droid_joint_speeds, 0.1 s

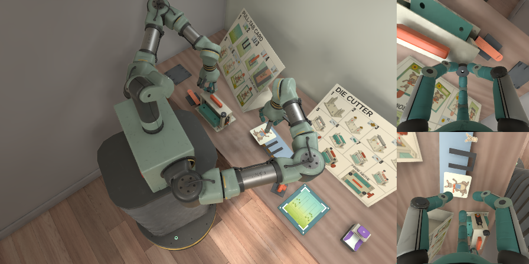R joints 95 21 -87 95 -123 116 55, 497 -61 167, 0 0 -100, -95 32 0, 44, tips 0 -30 146, 26 15 147, -26 15 147. L joints 118 55 -124 130 -110 86 -157, 378 266 124, 1 0 -100, -93 36 -1, 20, tips 0 18 145, 16 -8 145, -16 -9 145. Torso joints 326. Base. Camera -24 -430 1110, 21 44 -87, 89 -45 -1

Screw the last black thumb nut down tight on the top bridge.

[0.00, 0.00, 0.00, 0.00, 0.00, 0.00, 0.00, 0.69, 0.000, 0.000, 0.000, 0.000, 0.000, 0.000, 0.000, 0.000, 0.000, 0.07, 0.01, 0.02, 0.00, 0.06, 0.06, -0.05, 0.85, 0.000, 0.022, -0.009, 0.010, -0.021, -0.001, -0.022, -0.011, 0.001, 0.000, 0.000, 0.000, 0.00]
